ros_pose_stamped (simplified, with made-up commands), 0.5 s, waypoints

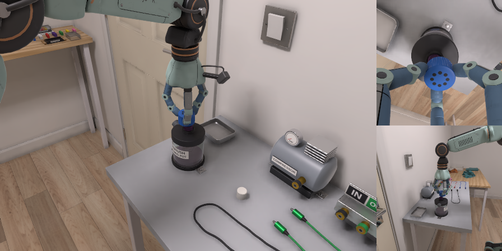R 474 197 158, 1 0 -100, -97 -23 -1, 34, tips 0 -25 145, 21 16 145, -21 8 145. Base. Camera 227 -345 540, 35 74 -57, 91 -42 0
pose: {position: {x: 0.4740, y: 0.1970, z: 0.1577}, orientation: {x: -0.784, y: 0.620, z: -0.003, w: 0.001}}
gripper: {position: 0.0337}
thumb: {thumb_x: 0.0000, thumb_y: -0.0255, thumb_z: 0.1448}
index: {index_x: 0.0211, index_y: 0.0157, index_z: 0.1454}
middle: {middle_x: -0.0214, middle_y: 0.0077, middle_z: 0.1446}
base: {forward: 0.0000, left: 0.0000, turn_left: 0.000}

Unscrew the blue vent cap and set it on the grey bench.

pose: {position: {x: 0.3993, y: 0.1523, z: 0.1235}, orientation: {x: -0.754, y: 0.657, z: -0.004, w: -0.001}}
gripper: {position: 0.0187}
thumb: {thumb_x: 0.0000, thumb_y: -0.0034, thumb_z: 0.1334}
index: {index_x: -0.0070, index_y: -0.0071, index_z: 0.1254}
middle: {middle_x: 0.0096, middle_y: -0.0007, middle_z: 0.1266}
base: {forward: -0.0001, left: 0.0000, turn_left: 0.000}
